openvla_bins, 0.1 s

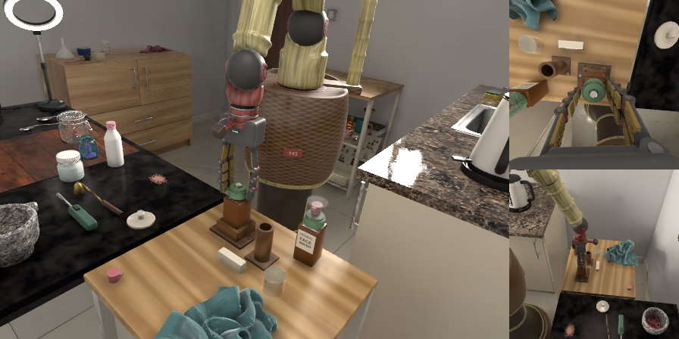R -38 41 815, -8 88 47, -84 -31 45, 57. Base. Camera 553, 8 -88 -46

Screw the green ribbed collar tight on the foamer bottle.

128 128 128 128 128 128 36 128 128 128
